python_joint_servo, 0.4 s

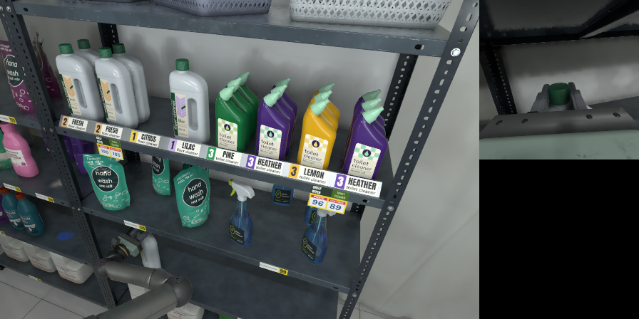R joints 33 105 69 118 -27 -102 -80, 616 139 249, 98 -19 10, -19 -98 0, 34. Torso joints 321. Base. Camera -148 -537 1240, 80 25 -54, 32 -95 3
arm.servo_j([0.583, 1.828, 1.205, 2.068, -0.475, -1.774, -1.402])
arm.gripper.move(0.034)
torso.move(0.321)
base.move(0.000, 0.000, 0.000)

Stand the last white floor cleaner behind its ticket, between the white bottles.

arm.servo_j([0.585, 1.810, 1.226, 2.086, -0.453, -1.778, -1.419])
arm.gripper.move(0.001)
